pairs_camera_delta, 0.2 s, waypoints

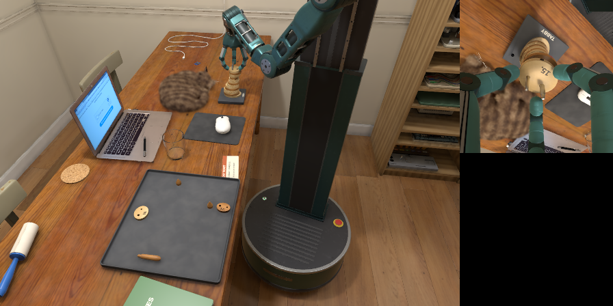R 18 -389 1425, 2 74 67, -4 67 -74, 48, tips 0 -32 152, 28 16 153, -28 16 153. Base. Camera 827, -2 -75 -67

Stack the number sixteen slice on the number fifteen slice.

position x=-1 y=-12 z=-13 grip=-3 thumb thumb_x=+0 thumb_y=+2 thumb_z=-1 index index_x=-3 index_y=-2 index_z=-1 middle middle_x=+3 middle_y=-1 middle_z=-1 | base forward=+0 left=+0 turn_left=+0.0
